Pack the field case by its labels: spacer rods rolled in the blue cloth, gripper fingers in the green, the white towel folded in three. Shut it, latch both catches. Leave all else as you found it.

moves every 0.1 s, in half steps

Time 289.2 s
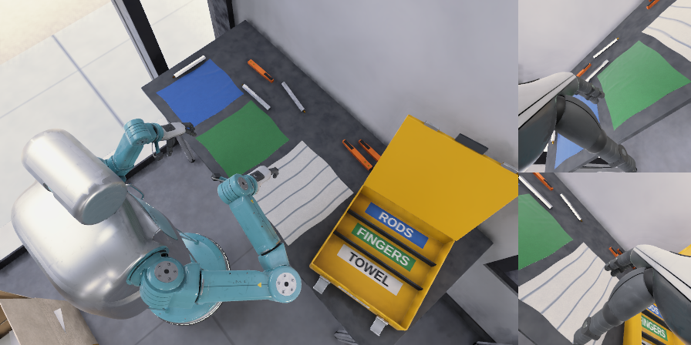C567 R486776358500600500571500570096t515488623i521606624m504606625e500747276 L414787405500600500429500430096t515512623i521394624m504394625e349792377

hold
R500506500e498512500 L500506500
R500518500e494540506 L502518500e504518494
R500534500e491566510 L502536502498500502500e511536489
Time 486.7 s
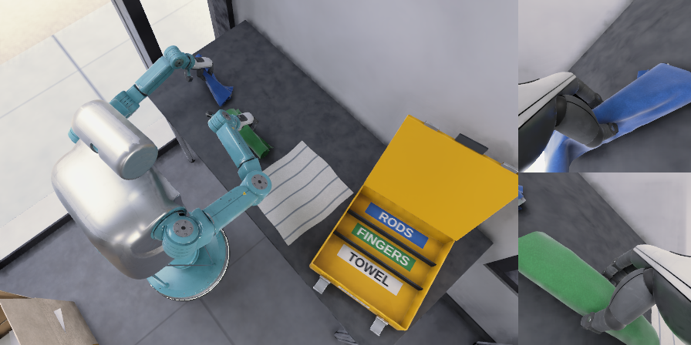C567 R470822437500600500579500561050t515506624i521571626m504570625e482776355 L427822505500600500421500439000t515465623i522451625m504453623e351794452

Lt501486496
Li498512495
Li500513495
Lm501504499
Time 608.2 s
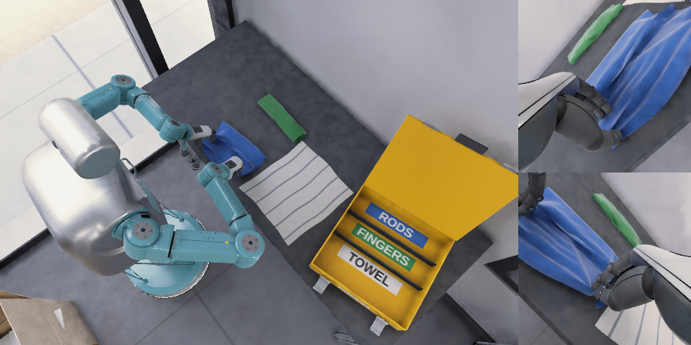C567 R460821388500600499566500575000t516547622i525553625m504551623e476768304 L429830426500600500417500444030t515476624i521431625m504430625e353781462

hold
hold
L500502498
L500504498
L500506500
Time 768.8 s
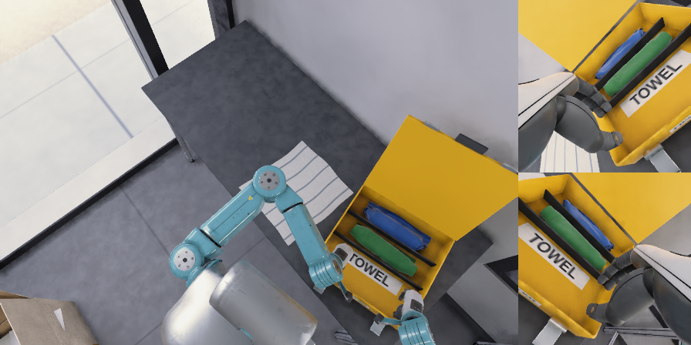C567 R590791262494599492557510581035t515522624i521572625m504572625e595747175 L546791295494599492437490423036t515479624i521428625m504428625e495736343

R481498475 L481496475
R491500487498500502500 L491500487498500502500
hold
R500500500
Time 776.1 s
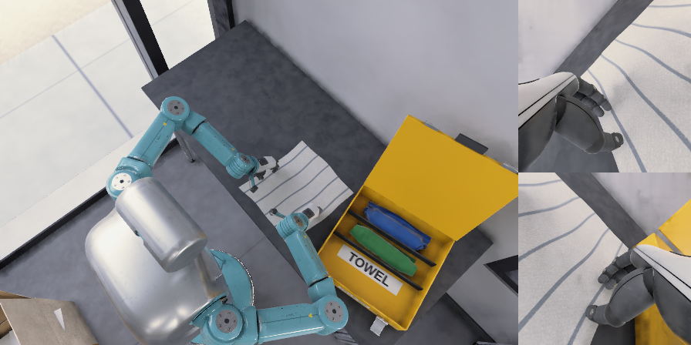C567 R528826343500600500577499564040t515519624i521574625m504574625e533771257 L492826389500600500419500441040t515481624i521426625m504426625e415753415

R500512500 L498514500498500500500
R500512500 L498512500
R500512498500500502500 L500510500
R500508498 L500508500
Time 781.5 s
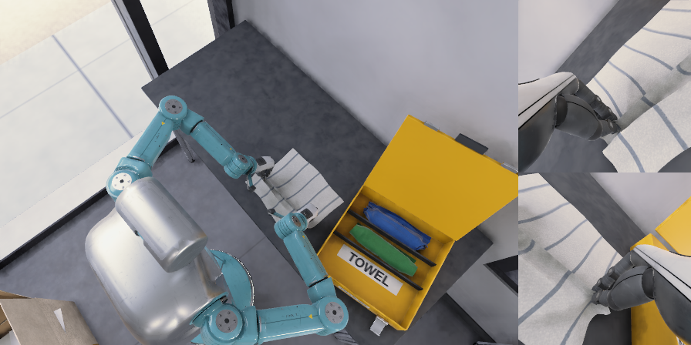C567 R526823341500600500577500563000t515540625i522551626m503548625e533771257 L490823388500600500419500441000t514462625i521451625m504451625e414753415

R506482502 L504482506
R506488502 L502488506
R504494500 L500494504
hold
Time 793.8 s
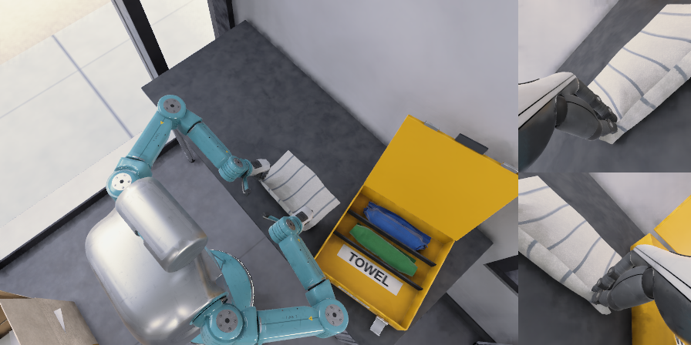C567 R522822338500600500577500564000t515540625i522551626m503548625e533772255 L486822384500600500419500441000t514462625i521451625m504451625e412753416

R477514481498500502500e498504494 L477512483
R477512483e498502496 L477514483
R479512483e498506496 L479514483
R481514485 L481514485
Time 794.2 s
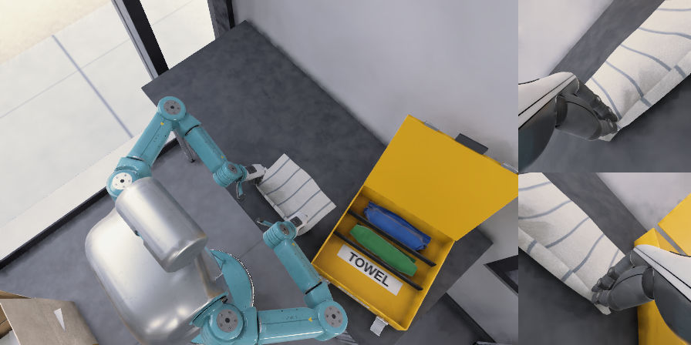C567 R516825334500600500577500564000t515540625i522551626m503548625e532774253 L481825380500600500419500441000t514462625i521451625m504451625e411756416

R485514487 L485512487
R488510491 L488510491
R492508494 L492508494
hold
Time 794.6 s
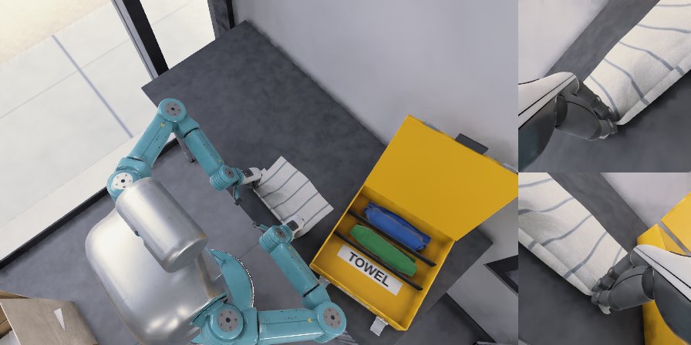C567 R514827332499600500577501564000t515540625i522551626m503549625e532775252 L478827378500600500419500441000t514462625i521451625m504451625e411758416

hold
hold
R498500498t503529486i497481491m502494496 L498500498502500500500t504471487i498518491m501506496
R496500498500502498500t501512494i498496497m501505499 L496500498t503487494i499502498m500496499
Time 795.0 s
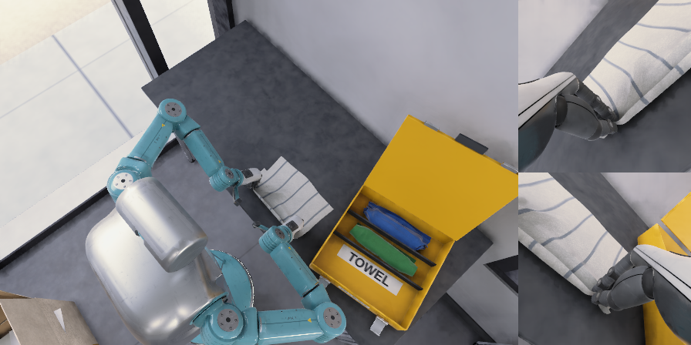C567 R513828332500600500577501564000t515540625i522551626m503549625e532776252 L478828378500600501419500441000t514462625i521451625m504451625e411758416

R496498496t500491499i499512500m500516501 L494500498t502507499i500486500m500484500
R494498496t500484499i500513499m501514500 L496498498t501514500i500481500m500486500
R496498496t501481500i500518499m501515501 L496498496t501517500i500481499m501485500e502494500
R496500498t500489500i500511500 L496498496t500511500i500489500m500491500e504494498
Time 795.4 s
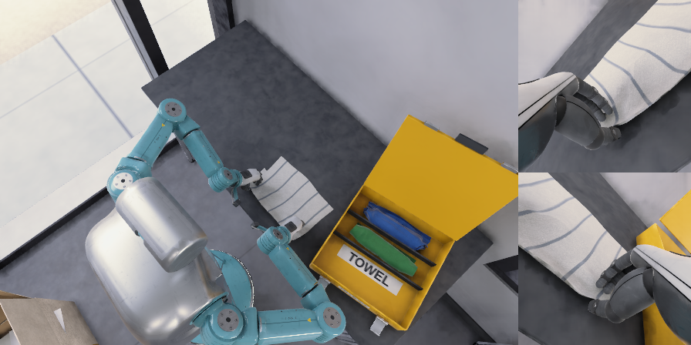C567 R513827331500600500577500563027t515525624i521567625m504566625e531776252 L477827377500600501419500441027t515474624i521432625m504434625e411757416

R498500498 Lt500504500i500497500
Lm500498501
R500500500502500500500t500501500 Lt500499500
Rt500501501i500499500 Lt500499500
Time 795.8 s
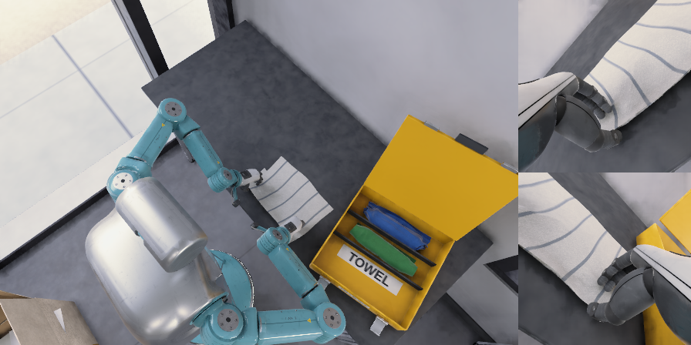C567 R512827331500600500577500563031t515524624i521570625m505569625e531776252 L476827377500600501419500441031t515476624i521430625m504430625e411757416

hold
R500498500t500496500i500503500m500504500 L500498500t500503500i500497500m500497499
R500488500t500494500i500506500m500506500 L500488500t500506500i500494500m500494499
R500474500 L500474500m500495500
R502458500498498500500 L500460502498498500500
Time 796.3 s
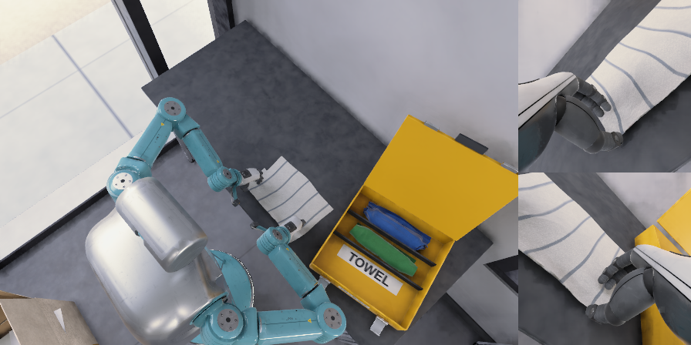C567 R512825331500600501577499563038t515520624i521573625m504574625e532775252 L476825377500600501419500441038t515479624i521427625m504426625e411756416

R506448502 L504450506
R514448509 L513448511
R523454517e511470511 L523454517e502464504
R533462524e511470513 L531460526
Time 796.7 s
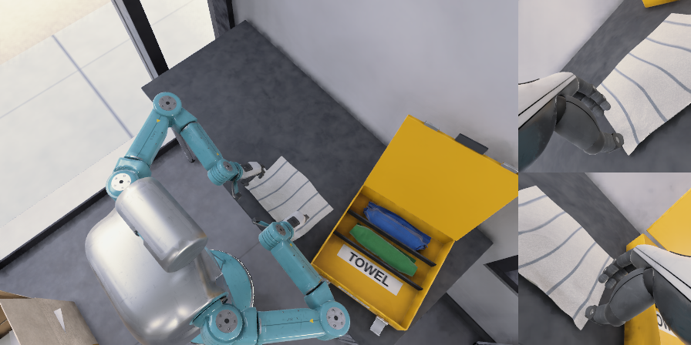C567 R515814333500600500577500564042t515518625i521575625m504575625e534769254 L479814379500600500420500440042t515482624i521425625m504425625e410749417

R536468530e507476512 L536468530
R540476532e505480512 L540476532
R542482535 L542484533
R540488532 L540488532
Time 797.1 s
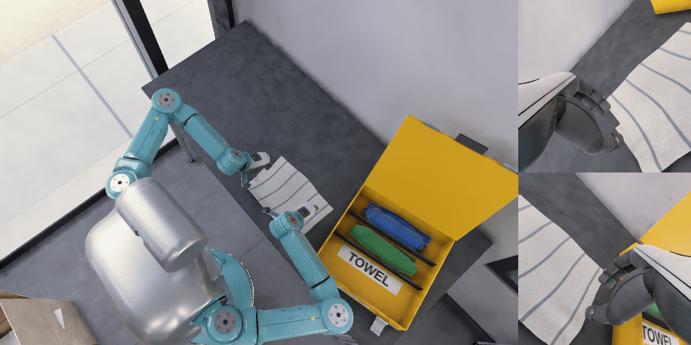C567 R524808339500600499577500564042t515518625i521575625m504575625e535765257 L487808386500600500420499440042t515482624i521425625m504425625e412745417

R536490528 L536490528
R527494522 L527494522
R517498515 L517496515
R510498507 L510498509
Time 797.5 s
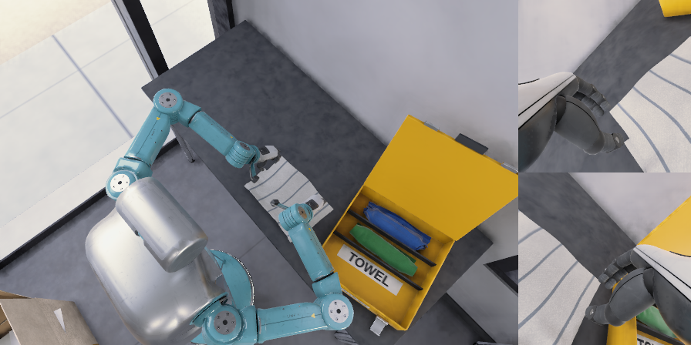C567 R530807344500600499577500564042t515518625i521575625m504575625e535764259 L494807391500600500420499440042t515482624i521425625m504425625e413745416

R504498502
hold
hold
R498514498 L498514498
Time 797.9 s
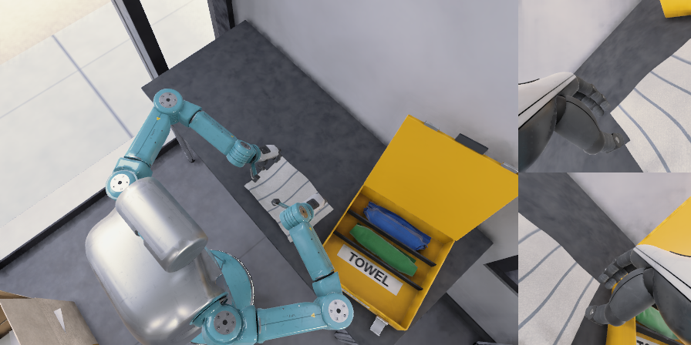C567 R530807345500600500577500564042t515518625i521575625m504575625e535764259 L494807391500600500420500440042t515482624i521425625m504425625e413745416

R496530496 L496530494
R494546492 L494546492e504520498
R495556490 L495554490500502498500e506524496
R494556492 L495554490
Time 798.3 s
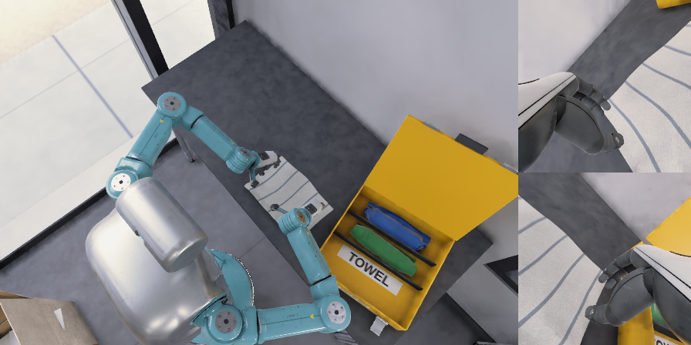C567 R529817343500600500577500564042t515518625i521575625m504575625e534768257 L493817389500600500419500441042t515482624i521425625m504425625e414749416

R494548494502500500500 L494548492
R494536496 L496536494
R496526496 L498526496
R498512498 L498514498
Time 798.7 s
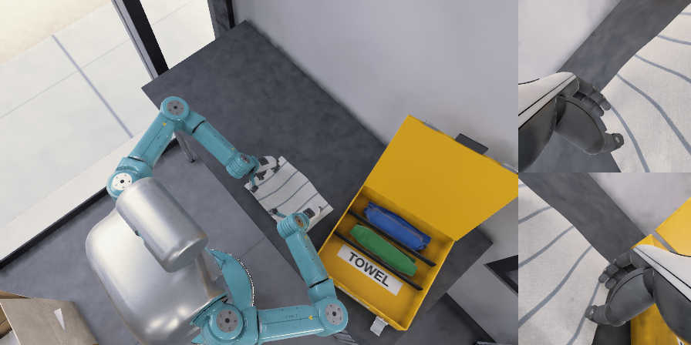C567 R528824342500600500577500564042t515518625i521575625m504575625e533773256 L492824388501600500419500441042t515482624i521425625m504425625e415754415

hold
R500500500 L500500500
hold
R500502500
R500506500 L500506500
R500512500e500498502 L500510500
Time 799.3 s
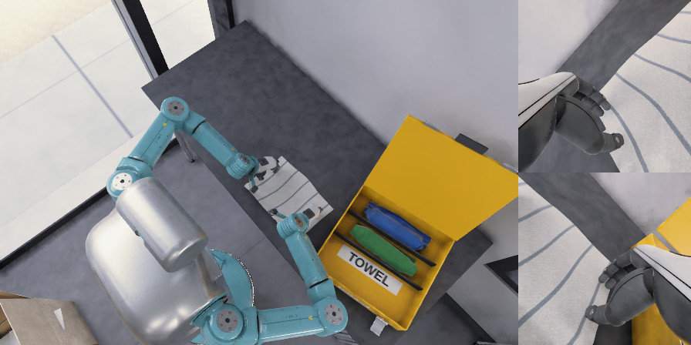C567 R528825342500600500577500564042t515518625i521575625m504575625e533773256 L492825388501600500419500441042t515482624i521425625m504425625e415755415

R500514500 L500514500
R500512500500502500500 L502514500
R500514498 L500514500502500502500
R500514500 L500512500
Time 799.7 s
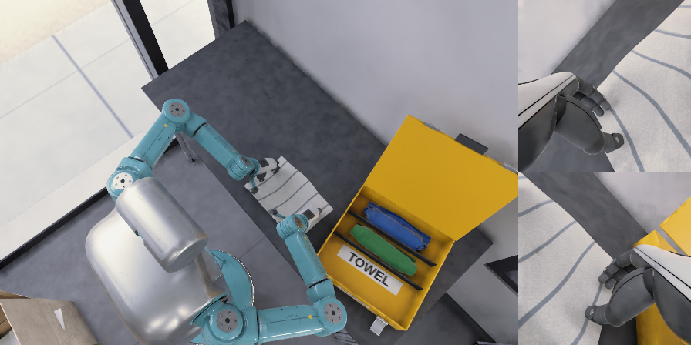C567 R528828342500600500577500563042t515518625i521575625m504575625e532774256 L492828388500600500419500441042t515482624i521425625m504425625e416756414

L500508500
R500502500
hold
hold
R500502500
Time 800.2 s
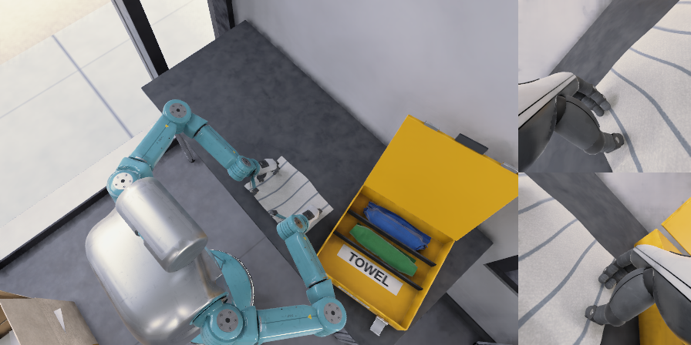C567 R528829342500600500577500563042t515518625i521575625m504575625e532774256 L492829388500600501419500441042t515482624i521425625m504425625e416757414

R500504500 L500504500
R500506500 L500506500
R500506500 L500508500
R500506500 L500506500
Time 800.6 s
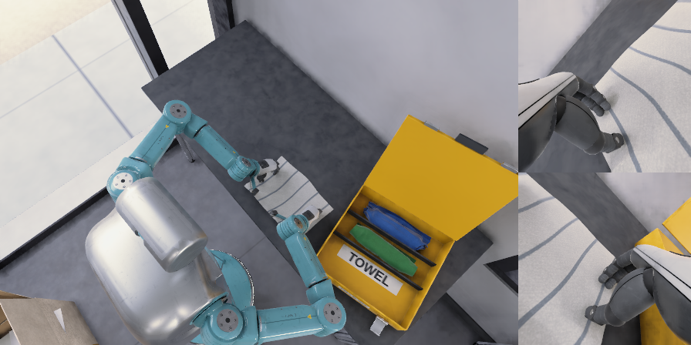C567 R528830342500600500577500563042t515518624i521575625m504575625e532774256 L492830388500600501419500441042t515482624i521425625m504425625e416758414

R500508500 L500508500
hold
hold
Rt500504500i500498500m500497500 Lt501497500i500502500m500503500
R498506498t500506500i500495500m500495500 L498508500t500495500i500504500m500505500
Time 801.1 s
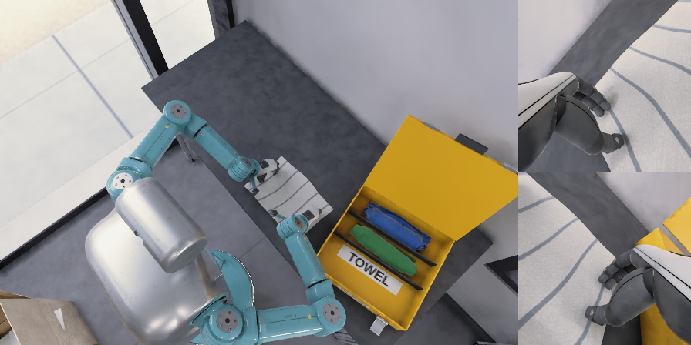C567 R528830342500600500577500563040t515519624i521574625m504574625e532775256 L492830388500600501419500441041t515482624i521426625m504426625e416758414

R496506496 L496508498
Rt501505500i500495500m500495500 L494506498i500504500m500505500
R498508496t501505500i500495500m500495500 L494506498t501496500i500504500m500505500
R496506496t501505500m500495500 L496508498t501497500i500504500m500505500
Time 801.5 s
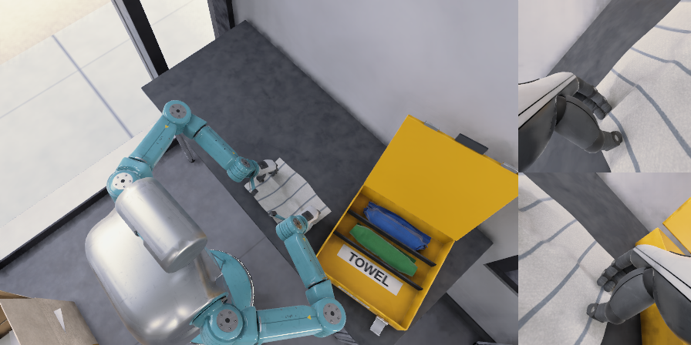C567 R527830341500600500577500563030t515523625i521568625m505568625e532775256 L492830387500600501419500441031t515478624i521431625m504433625e416758414

R496506496t501505500i500495500m500495500 L496508498t501497500i500504500m500505500
R496508496t500505500i500495500m500495500 L494508498t501497500i500504500m500505500
R496508496t500506500i500495500m500495500 L494506498t501497500i500504500m500505500
R496508496t500506500i500495500m500495500 L494506496t501497500i500504500m500505500
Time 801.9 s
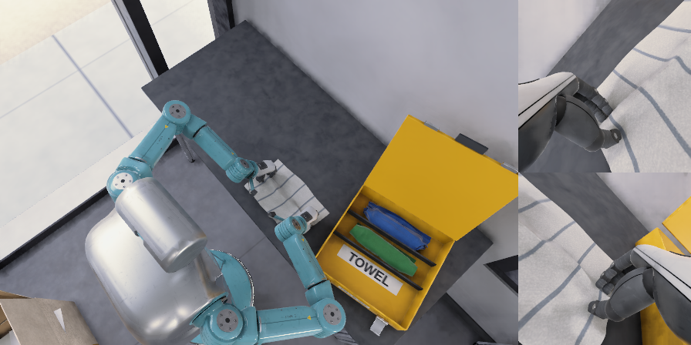C567 R527830341500600501577499563022t514527625i521563626m505563625e532775255 L491830387500600501419500441023t515475624i521435625m504438625e415758414

R496508494t501506500i500494500m500495500 L494508496t500497500i500504500m500505500
R496506494t501507500i500494500m500494500 L494508498t500497501i500504500m500505500
R496508494t500507499i500494499m500494499 L494508498i500504500m500505500
R496508496t500507499i500494499m500494499 L494508498t501497501i500504500m500505500
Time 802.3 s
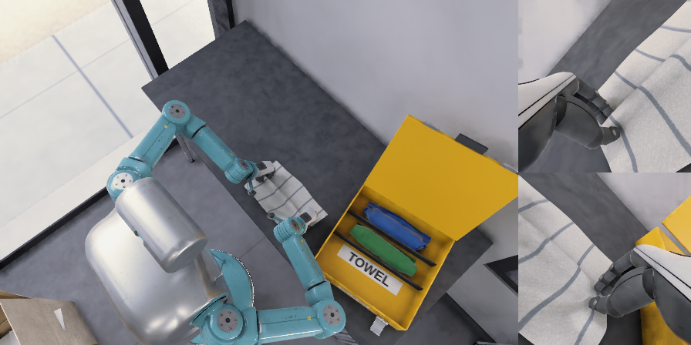C567 R526830340500600501577499563010t516533625i521556625m505558626e532775255 L490830386500600501419500441014t515470624i521440625m504444625e415758414

R496506494t499507499i500494500m500494499 L492508496t501496500i500505500m500505500
R496506494m500494500 L492508496t500495500i500505500m500506500
R496506496t499505500i500495500m500495500 Lt500495500i500506500m500506500
R498508496t499505500i500494499m500494500 L494508498t499500500i500507499m500501499
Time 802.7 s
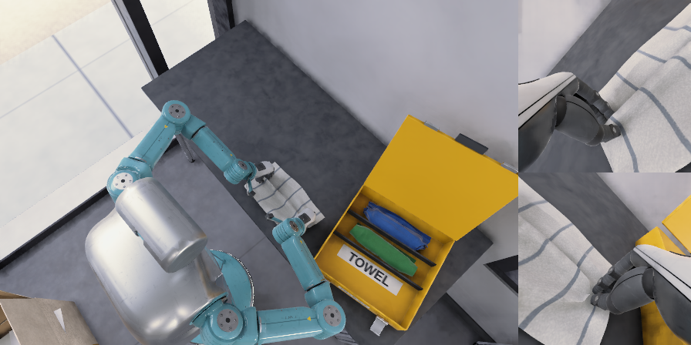C567 R525830339500600501577499563000t516537625i521551626m505553626e532775254 L489830385500600501419501441010t516469625i521442626m504447627e415758414

Rt499506500m500494500 Li500508499
Rt499507499m500499499 L496508500i500508499
R500508496t500514495i499493497m500495497 Lt499493499i500506498m500504499
Rt502526490i498486494m500491495 Lt501481494i499512494m500507497
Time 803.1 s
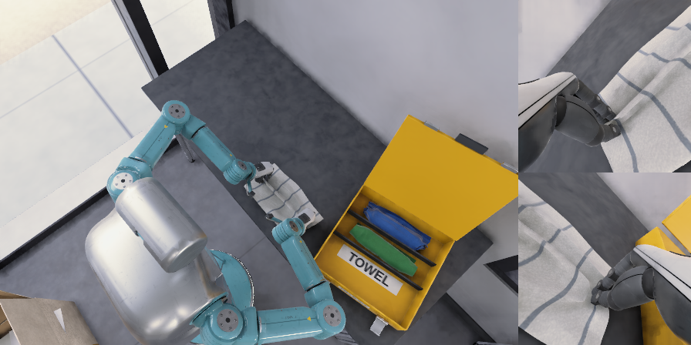C567 R525830339500600501577499563000t515539625i521547624m504551626e532775254 L489830385500600501419500441003t516467624i521450626m504448625e414758414

Rt503534484i497481490m501487494 Lt502471489i498517491m501511495
Rt504533484 Lt502470487i498519490m501511495
Li498519491
Lm500510495
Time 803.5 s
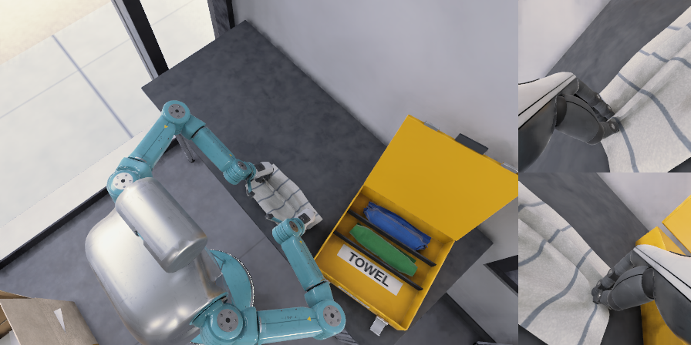C567 R525830339500600501577499563000t514541625i522546624m508547625e532775254 L489830385500600501419500441000t517464624i520448626m505450625e414758414

R502506498 Li498520490m500510495
Rm497492495 Lt502472487
R502502498 L498500502
R500496498 L498494502t502471487m501510495
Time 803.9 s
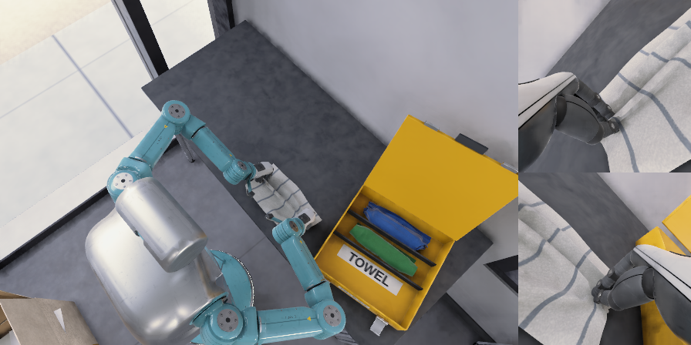C567 R525830339500600500577500563000t513542624i522546624m503546624e532775254 L489830385500600501419500441000t517464624i521449626m504450625e414758414

R500486498498500500500 L500484500
R500478498 L500478500i498521490
R500476500 L498476498498500500500
R500476500t506529486 L498476498
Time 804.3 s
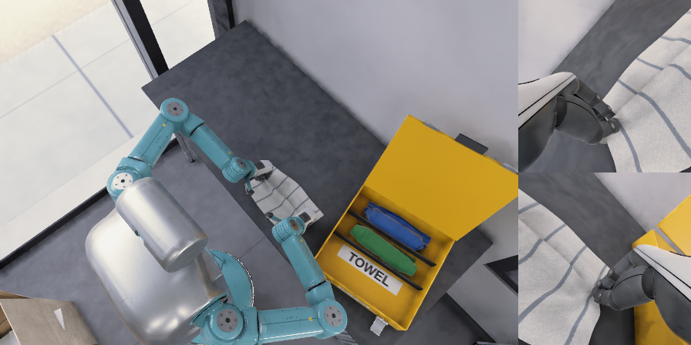C567 R525826339500600500577500563000t513543624i522546624m503546624e532774254 L489826385500600500419500441000t517464624i521449626m504451625e414756415

R498476500 L500476500m501511494
R498478500 L500476500
R498480500 L498478498
R500482500 L498482498500498500500t502470487i498521490m502510495
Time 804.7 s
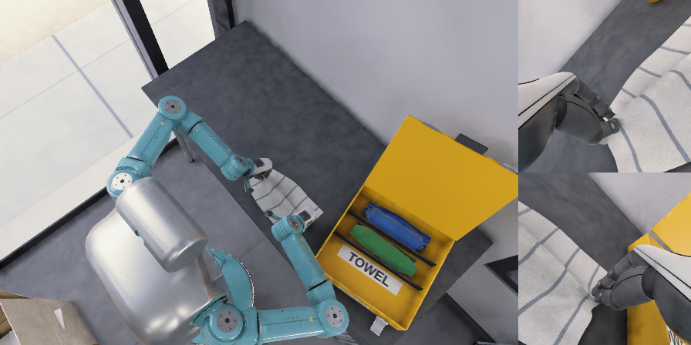C567 R524820339500600500577500563000t513544624i522547624m503546624e533772255 L488820385500600500419500441000t517464624i521449626m502452625e413754416

R500486500t502499501i499504501m501504502 L500486500
R500490500t502498500i500505501m501505502 L502490500i498522490
Rt501500499i500503500m501504501 L500494500
Rt501502499i501500500m500501500 Lt502469486
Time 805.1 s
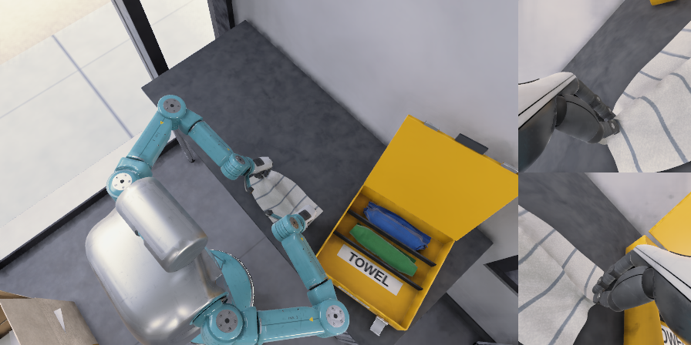C567 R524818339500600500577500563000t514541624i522551625m504550625e533771255 L488818385500600500420500440000t517465624i521450626m502452625e413753416

Rt501505498i500497499 Lt502468486m503510495
Rt501505499m500499500
hold
Li498522489m503510494
Rm501499499
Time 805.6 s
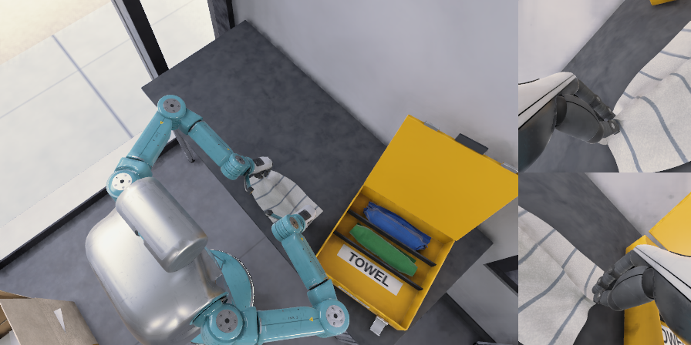C567 R524819339500600500577500563000t514542624i522551625m503550625e533771255 L488818385500600500420500440000t517465625i521450626m502452626e413753416

hold
Lm502511494
Lt502468486
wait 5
Ri500498500
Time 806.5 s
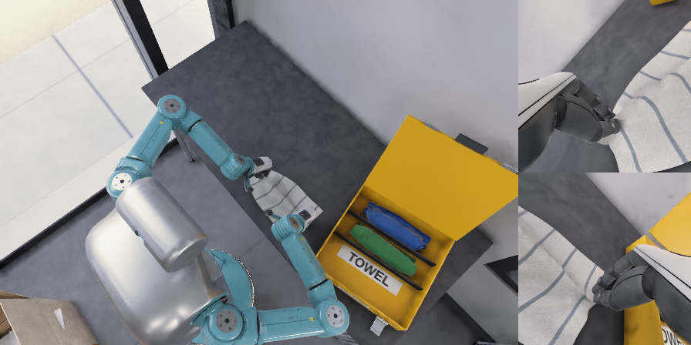C567 R524819339500600500577500563000t514542624i522551625m504550625e533771255 L488818385500600500420500440000t517464625i521449626m503452626e413753416

hold
Ri500498499
R498500502t500502499i500499499m500499500
R496502504t500494500i500506501m500506501
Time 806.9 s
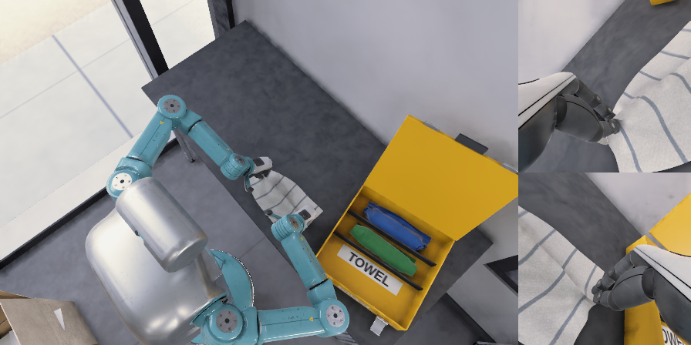C567 R524819339500600500577500563000t514541624i522549625m504550625e533771255 L488818385500600500420500440000t517464625i521449626m503452626e413753416

R494506508500498502500t500485500i500517501m500514501
R491510512t501483499i502520501m500518500
R491514514t501485500i500517499m500514500
R493516512
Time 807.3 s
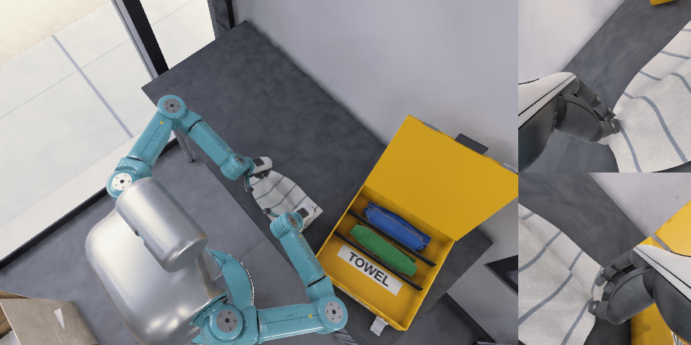C567 R522821341499600499577501564029t514524624i523569626m504568625e533773257 L488818385500600500420500440000t517464625i521449626m503452626e413753416

R496518508t500497500m500503500e498502508
R498518504i499501500
R498514502t500501500
R498512500i499499500
